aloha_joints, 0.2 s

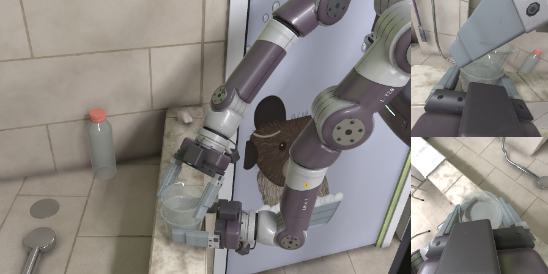R joints -29 47 58 34 93 15 -110, 561 156 1046, 43 53 -73, 78 -62 1, 85. L joints -2 72 67 38 -7 -85 0, 561 150 992, 99 -14 -3, -14 -99 0, 81. Torso joints 938. Camera 541 804 1643, -3 -83 -56, -100 2 3
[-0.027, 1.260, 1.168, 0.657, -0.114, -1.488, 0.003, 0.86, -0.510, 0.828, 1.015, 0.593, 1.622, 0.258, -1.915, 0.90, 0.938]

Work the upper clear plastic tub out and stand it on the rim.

[-0.032, 1.266, 1.164, 0.659, -0.099, -1.469, 0.003, 0.78, -0.551, 0.737, 1.127, 0.543, 1.728, 0.146, -1.890, 0.82, 0.938]
